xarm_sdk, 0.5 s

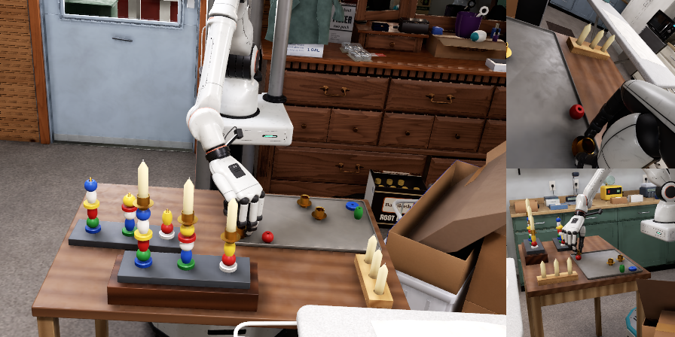R 631 -25 38, 1 2 -100, 77 64 2, 11, tips 21 42 177, 22 88 179, 9 62 105, -14 57 93, -30 55 84. Camera 1935 -219 874, -88 14 -45, 12 99 8
arm.set_servo_cartesian([631.4, -25.1, 38.2, 178.9, -0.2, 129.8])
arm.set_gripper_position(70)
arm.move_thumb(21.4, 42.2, 176.6)
arm.move_index(21.7, 87.5, 178.6)
arm.move_middle(9.1, 61.8, 105.3)
arm.move_ring(-13.9, 57.3, 93.4)
arm.move_little(-30.1, 55.5, 84.4)

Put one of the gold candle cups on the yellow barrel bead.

arm.set_servo_cartesian([632.7, -32.5, 54.1, 178.9, -0.2, 129.8])
arm.set_gripper_position(0)
arm.move_thumb(22.4, 53.0, 173.7)
arm.move_index(23.6, 75.6, 174.4)
arm.move_middle(9.1, 62.2, 98.3)
arm.move_ring(-13.9, 57.3, 87.9)
arm.move_little(-29.2, 56.9, 78.9)
